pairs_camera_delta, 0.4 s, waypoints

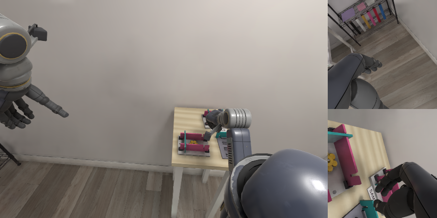R 242 91 722, 36 57 74, -45 -59 67, 12, tips 15 33 124, 24 60 125, 7 61 125, -10 40 66, -21 39 59. L -322 18 419, 22 64 74, 97 -9 -21, 96, tips 15 12 123, 21 -106 124, 4 -106 125, -13 -107 122, -28 -104 102. Base. Camera 608, 0 -79 -62

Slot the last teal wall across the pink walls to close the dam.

R: position x=+70 y=+4 z=+23 rotation rx=-0.2 ry=+22.3 rz=+17.4 grip=+1 thumb thumb_x=+0 thumb_y=+0 thumb_z=+0 index index_x=+0 index_y=+0 index_z=+0 middle middle_x=+0 middle_y=+0 middle_z=+0 ring ring_x=+0 ring_y=-1 ring_z=+0 little little_x=+0 little_y=+0 little_z=+0 | L: position x=+0 y=+0 z=+0 rotation rx=+0.1 ry=+0.0 rz=+0.0 | base forward=+0 left=+0 turn_left=+0.0
